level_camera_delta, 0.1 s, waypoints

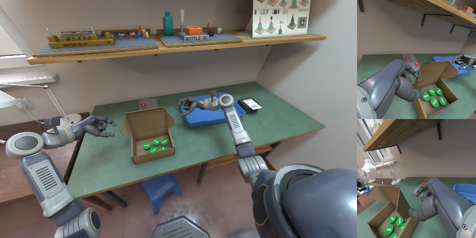R 7 422 498, -79 52 -32, -46 -18 87, 23, tips 15 20 124, 15 73 125, 6 43 74, -10 40 66, -21 39 59. L -289 398 347, 75 62 21, 19 11 -98, 23, tips 15 -21 124, 15 -73 125, 6 -43 74, -10 -40 66, -22 -39 60. Base. Head -16 44. Camera 622, 0 70 72, 100 0 0

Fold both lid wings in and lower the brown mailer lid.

R500500500500500500499t500500500i500500499m499500500r500501500l500500500 L463521546508513489499t500500500i500500501m500500500r500500500l500500500 B500500500 E501500
